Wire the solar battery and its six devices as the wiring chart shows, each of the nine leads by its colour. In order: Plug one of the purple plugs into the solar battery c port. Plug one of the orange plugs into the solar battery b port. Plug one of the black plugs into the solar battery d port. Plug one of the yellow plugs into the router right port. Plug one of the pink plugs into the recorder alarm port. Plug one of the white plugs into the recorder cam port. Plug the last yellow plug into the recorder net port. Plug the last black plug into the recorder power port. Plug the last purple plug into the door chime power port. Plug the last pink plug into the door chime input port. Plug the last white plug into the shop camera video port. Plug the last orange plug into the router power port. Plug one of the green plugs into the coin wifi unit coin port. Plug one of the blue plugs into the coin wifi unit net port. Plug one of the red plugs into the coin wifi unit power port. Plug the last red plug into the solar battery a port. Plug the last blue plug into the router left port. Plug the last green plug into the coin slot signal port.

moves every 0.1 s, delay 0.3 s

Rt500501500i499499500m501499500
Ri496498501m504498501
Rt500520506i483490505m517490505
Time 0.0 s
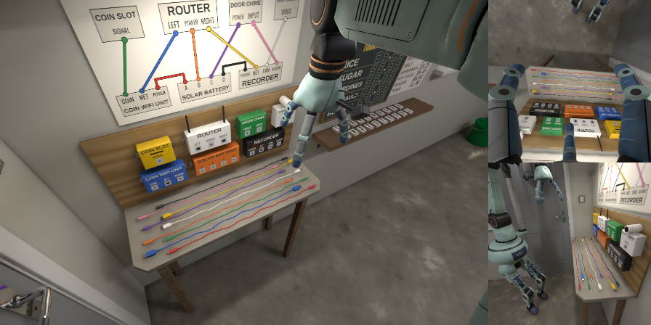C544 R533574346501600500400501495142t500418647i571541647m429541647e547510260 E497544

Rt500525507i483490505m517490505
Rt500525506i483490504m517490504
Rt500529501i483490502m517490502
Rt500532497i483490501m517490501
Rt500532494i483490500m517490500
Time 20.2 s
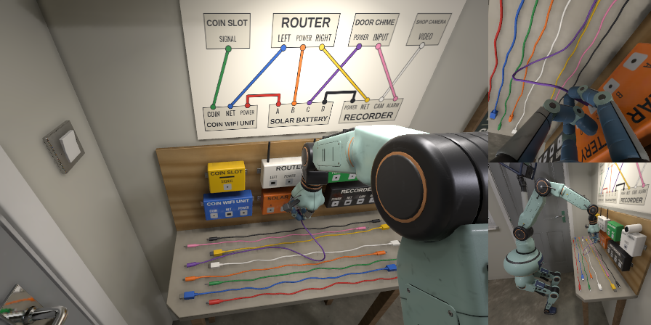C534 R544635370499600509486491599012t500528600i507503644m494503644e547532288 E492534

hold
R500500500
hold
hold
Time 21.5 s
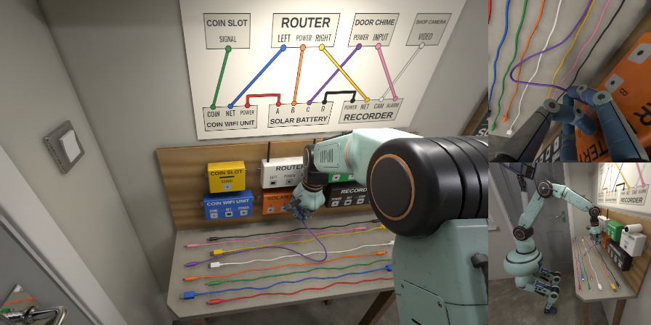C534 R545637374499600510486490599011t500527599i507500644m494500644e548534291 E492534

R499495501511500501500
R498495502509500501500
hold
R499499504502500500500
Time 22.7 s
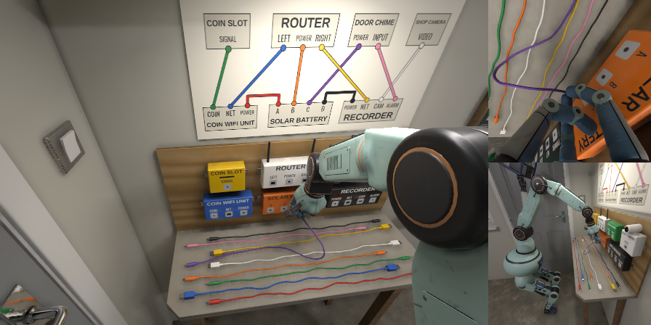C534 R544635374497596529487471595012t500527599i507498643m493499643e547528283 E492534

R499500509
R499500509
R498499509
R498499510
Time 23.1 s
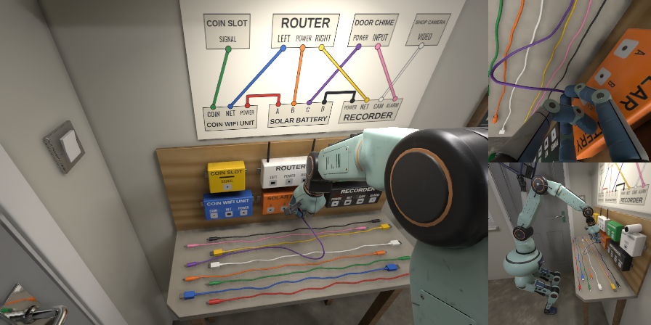C534 R544635375497596529487471595013t500528601i507496642m493496642e547529284 E492534

R499500509
hold
hold
R500499502
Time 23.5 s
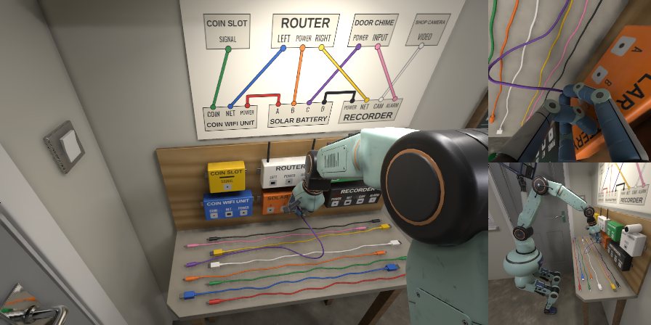C534 R544635377498596528487472595015t500528600i507494641m493494642e547530286 E492534

R500499497
R501499493
R501499492
hold
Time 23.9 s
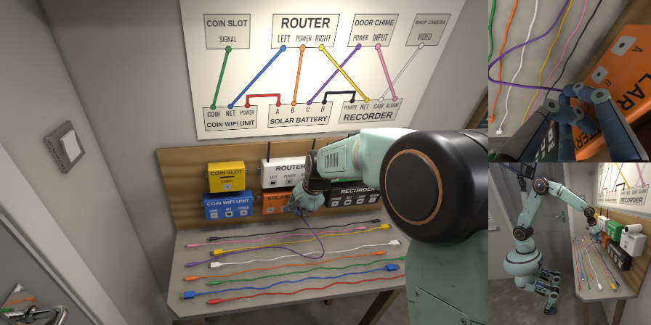C534 R544635377497596529487471595015t500528600i508494642m494494642e547530286 E492534

R500499498
hold
hold
Ri507504500m493504500
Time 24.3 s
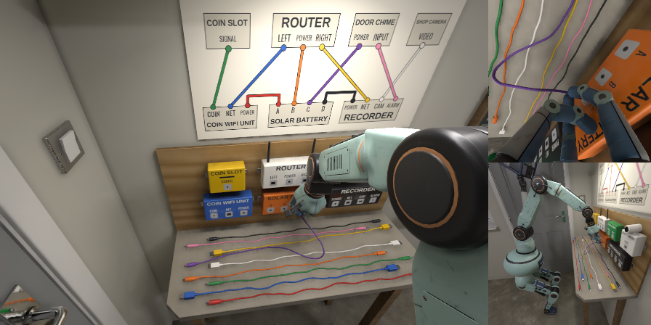C534 R544635374497596529487471595012t500528601i507502644m494502644e548528283 E492534

hold
Rt500500501i507504499m493504499
Rt500500502i508505501m491505502
R500500500i505504502m494504502
Ri502503503m497503503
Rt500499498
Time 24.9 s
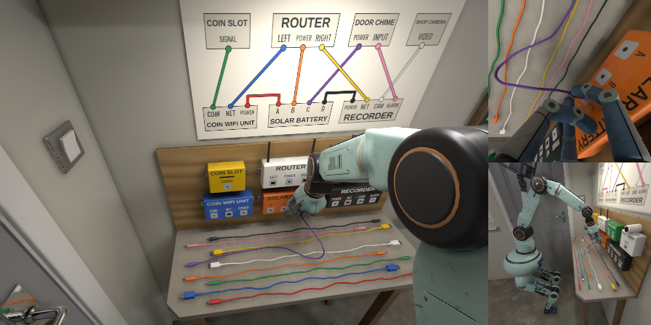C534 R544635374497596529487470595021t500528601i513505644m488506644e548528283 E492534

Rt500499497m501500501
hold
hold
R501492496
R503484492500501500500t500500501
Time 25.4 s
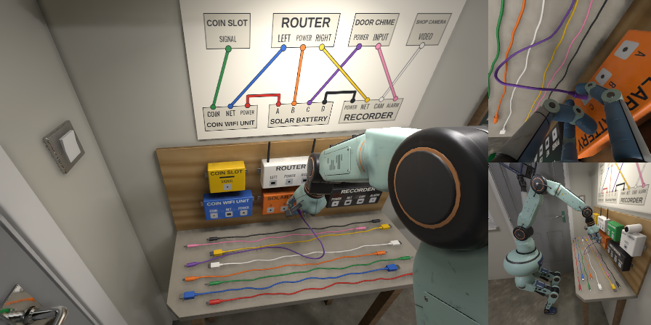C534 R544635374497596529487470595028t500528600i517509646m483510647e548528283 E492534

R509485489499505500500t500501502
R517490489498511501500
R524498491497515501500t500501502
R527504493496517501500
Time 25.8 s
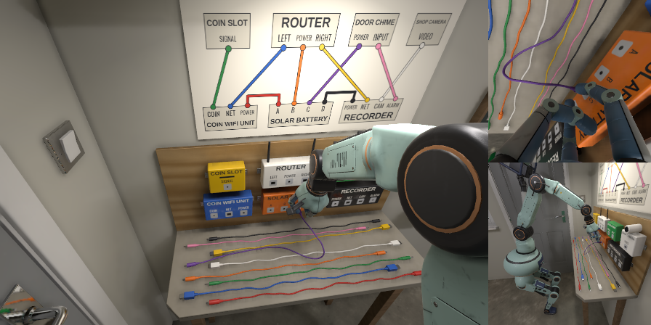C534 R545630372498596530488470595028t500528600i517509646m483509647e548526280 E492534

R528507494496518501500
R529507493497518501500
R528507493497518500500
R528507494497518500500
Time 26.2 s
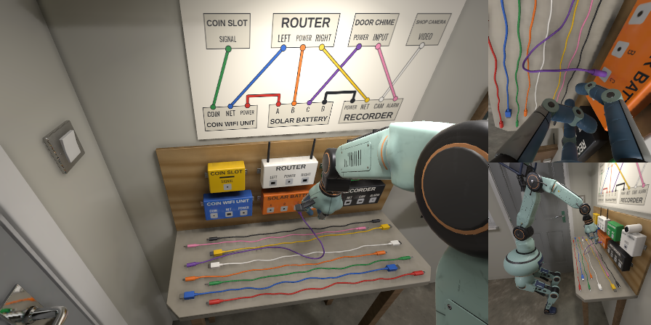C534 R556630368502597525511475596029t500529602i517509646m483509647e550524278 E492534

R528507495497518501500
R528507494497518501500
R529508494497518501500
R528508494497518502500
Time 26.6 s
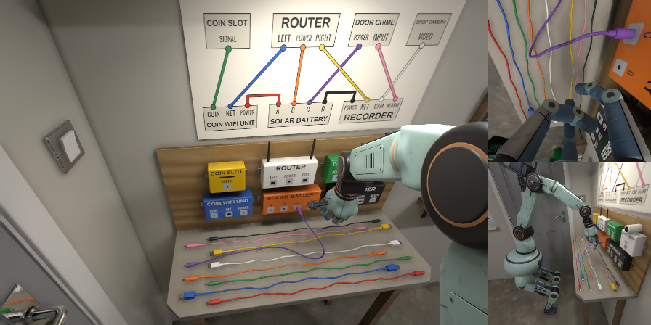C534 R569633365507598519537479591028t500529602i517509646m483509647e553526280 E492534

R528507494497518502500
R529507494497518502500
R529507495498518502500
R529507494498518502500
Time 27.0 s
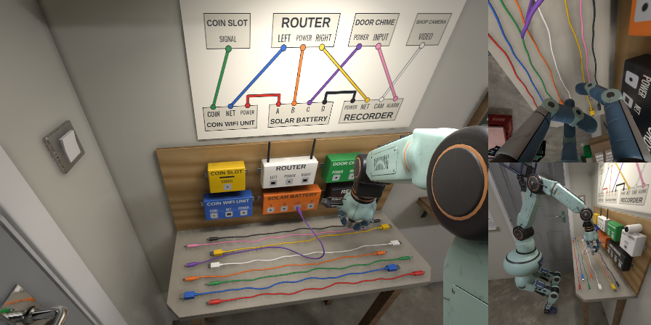C534 R581637362509599513561485578029t500529602i517509646m483509647e557528283 E492534

R529507494498518502500
R529507495498517502500
R528507495498517502500
R526507495498516502500
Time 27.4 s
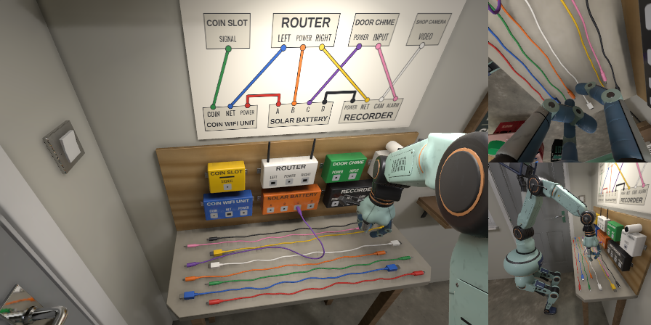C534 R594640360508599507581490558029t500529602i517509646m483509647e563531286 E492534

R521505496499513502500
R515504497500509501500
hold
R502501500500501500500
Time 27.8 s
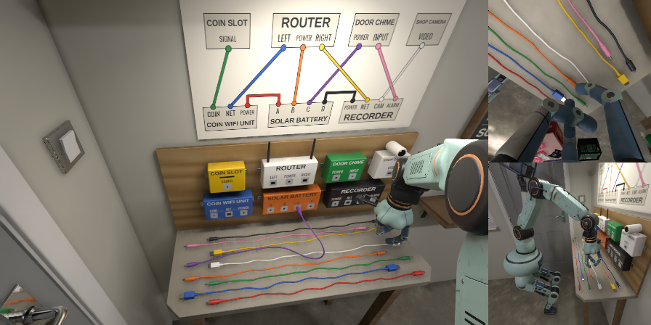C534 R606643358505600502593494537029t500529602i517509646m483509647e569535289 E492534

R500500500
hold
R499501500
R496509499
R493517499500499500500
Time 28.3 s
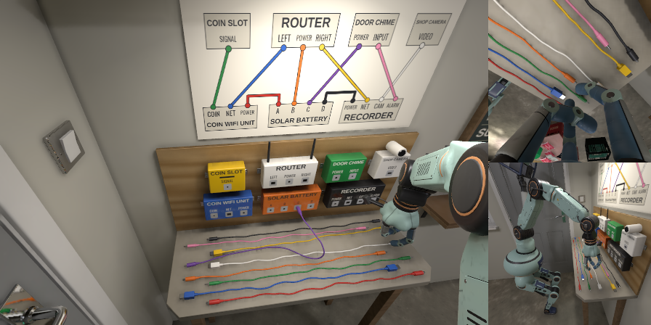C534 R609643357505600502595495531029t500529602i517509646m483509647e572537290 E492534

R491524498
R490527498500499500500
R493525498
R496520499500499500500
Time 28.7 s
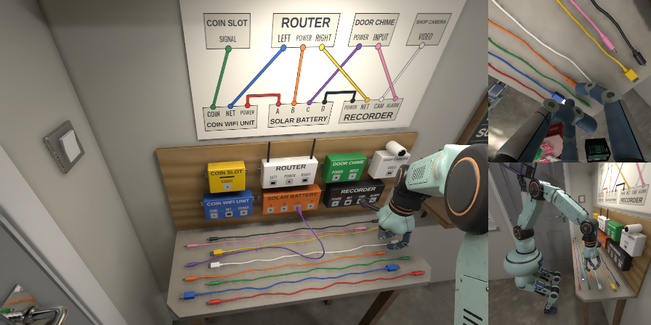C534 R607648357505600502594495532028t500529602i517509646m483509647e571537291 E492534

R498515500
R500511500
hold
R500501500
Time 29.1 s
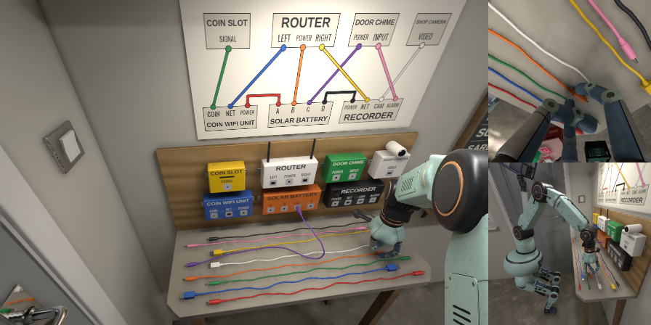C534 R604659356505600501594495534029t500529602i517509646m483509647e572541294 E492534

R500501500
Ri499501501m499501501
hold
R500499500
R500498501i499502501m498502501
Ri500501500m499501500
